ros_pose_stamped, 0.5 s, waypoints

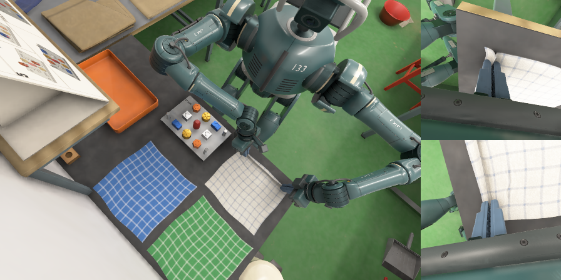R 339 84 17, 6 34 -94, 98 -18 0, 3. L 372 281 17, -5 -34 -94, 99 -16 1, 2. Base. Camera 700 -1 800, -38 -7 -92, -53 83 16
right_pose: {position: {x: 0.3385, y: 0.0839, z: 0.0173}, orientation: {x: -0.756, y: -0.631, z: -0.135, w: 0.113}}
right_gripper: {position: 0.0026}
left_pose: {position: {x: 0.3725, y: 0.2807, z: 0.0172}, orientation: {x: 0.752, y: 0.636, z: -0.130, w: 0.114}}
left_gripper: {position: 0.0022}
base: {forward: 0.0000, left: 0.0000, turn_left: 0.000}

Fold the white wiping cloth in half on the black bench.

right_pose: {position: {x: 0.3434, y: 0.0826, z: 0.0548}, orientation: {x: -0.756, y: -0.631, z: -0.135, w: 0.112}}
right_gripper: {position: 0.0037}
left_pose: {position: {x: 0.3774, y: 0.2802, z: 0.0547}, orientation: {x: 0.752, y: 0.637, z: -0.130, w: 0.114}}
left_gripper: {position: 0.0035}
